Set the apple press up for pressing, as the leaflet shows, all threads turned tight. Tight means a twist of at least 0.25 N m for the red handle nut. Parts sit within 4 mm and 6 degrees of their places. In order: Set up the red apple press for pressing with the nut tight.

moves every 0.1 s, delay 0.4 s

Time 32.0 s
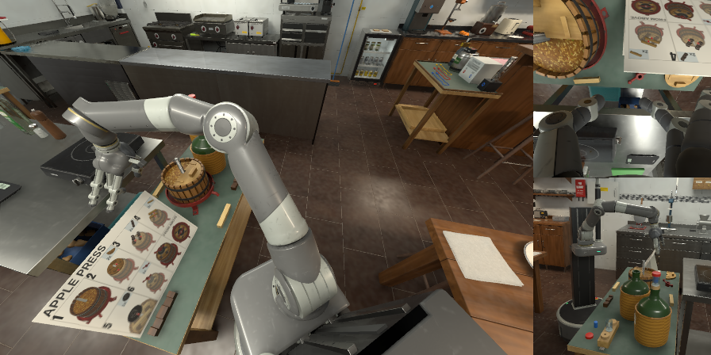C549 R369635357477597504478499402062t500456676i530625657m500542678r470624657e481562337

R462532462e467526485
R466534461e469524482
R470537461e472524481
R473538460501499502500e475524482
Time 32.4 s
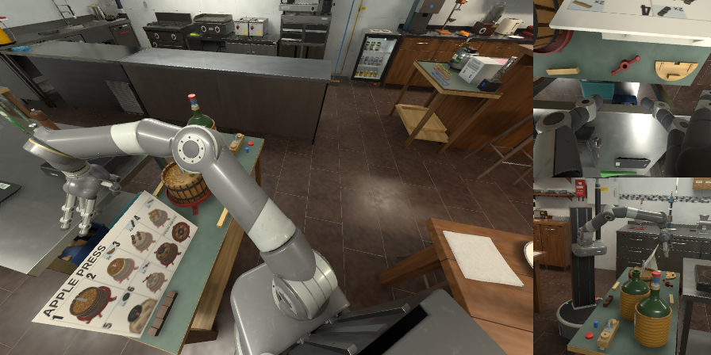C549 R350646341477597505479500402065t500454676i530625657m500543678r470624657e464573330

R477540459
R481541458
R485541458
R489540460
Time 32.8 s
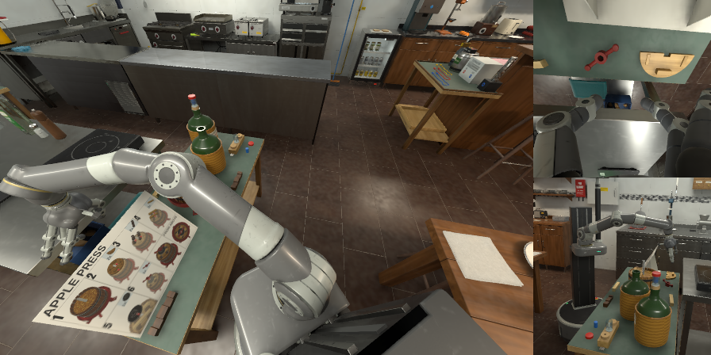C549 R336662323476597505479500402065t500454676i530625657m500543678r470624657e451584321

R493536464
R496530471
R498524478
R499516486
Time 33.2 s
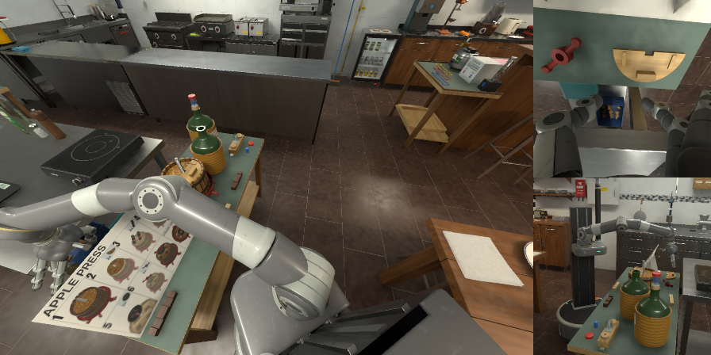C549 R329678307475597506480501402065t500454676i530625657m500543678r470624657e444592314

R501511492
hold
hold
hold
